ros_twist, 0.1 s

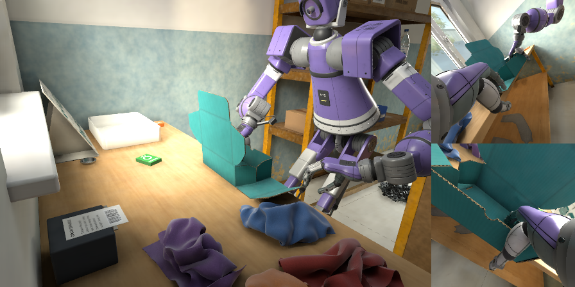R 447 -41 750, 3 0 -100, 100 5 3, 96, tips 15 -9 123, 21 108 122, 4 114 120, -13 108 121. L 385 271 770, 24 -48 -84, -43 72 -54, 32, tips 15 -23 124, 21 -70 125, 4 -70 125, -12 -71 122. Base. Camera 1041 740 1155, -50 -80 -33, -85 53 2

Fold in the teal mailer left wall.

right_twist: {linear: {x: 0.000, y: 0.000, z: 0.000}, angular: {x: 0.00, y: 0.00, z: 0.00}}
right_gripper: {position: 0.096}
right_thumb: {thumb_x: 0.000, thumb_y: 0.000, thumb_z: 0.000}
right_index: {index_x: 0.000, index_y: 0.000, index_z: 0.000}
right_middle: {middle_x: 0.000, middle_y: 0.000, middle_z: 0.000}
right_ring: {ring_x: 0.000, ring_y: 0.000, ring_z: 0.000}
left_twist: {linear: {x: 0.004, y: 0.009, z: -0.057}, angular: {x: -0.48, y: -0.28, z: -0.20}}
left_gripper: {position: 0.032}
left_thumb: {thumb_x: 0.000, thumb_y: 0.000, thumb_z: 0.000}
left_index: {index_x: 0.000, index_y: 0.000, index_z: 0.000}
left_middle: {middle_x: 0.000, middle_y: 0.000, middle_z: 0.000}
left_ring: {ring_x: 0.000, ring_y: 0.000, ring_z: 0.000}
cmd_vel: {linear: {x: 0.000, y: 0.000}, angular: {z: 0.00}}
